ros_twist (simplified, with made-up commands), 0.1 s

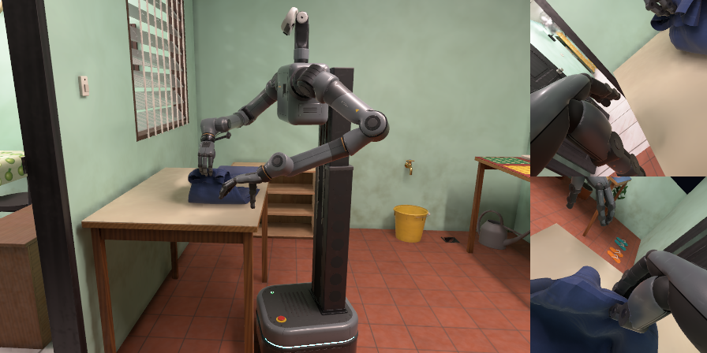R 451 2 156, 1 5 -100, 22 97 5, 4, tips 15 36 122, 24 56 125, 6 58 126, -13 51 122. L 349 267 104, 32 -10 -94, -90 30 -33, 96, tips 17 13 122, 29 -105 124, 6 -108 124, -18 -107 121. Base. Camera 461 1630 520, -15 -96 -23, -99 16 0

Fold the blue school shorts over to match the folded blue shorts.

right_twist: {linear: {x: -0.014, y: -0.070, z: 0.059}, angular: {x: 0.14, y: -0.01, z: 0.00}}
right_gripper: {position: 0.000}
right_thumb: {thumb_x: 0.000, thumb_y: 0.000, thumb_z: 0.000}
right_index: {index_x: 0.000, index_y: 0.000, index_z: 0.000}
right_middle: {middle_x: 0.000, middle_y: 0.000, middle_z: 0.000}
right_ring: {ring_x: 0.000, ring_y: 0.000, ring_z: 0.000}
left_twist: {linear: {x: 0.000, y: 0.000, z: 0.000}, angular: {x: 0.00, y: 0.00, z: 0.00}}
left_gripper: {position: 0.096}
left_thumb: {thumb_x: 0.000, thumb_y: 0.000, thumb_z: 0.000}
left_index: {index_x: 0.000, index_y: 0.000, index_z: 0.000}
left_middle: {middle_x: 0.000, middle_y: 0.000, middle_z: 0.000}
left_ring: {ring_x: 0.000, ring_y: 0.000, ring_z: 0.000}
cmd_vel: {linear: {x: 0.000, y: 0.000}, angular: {z: 0.00}}
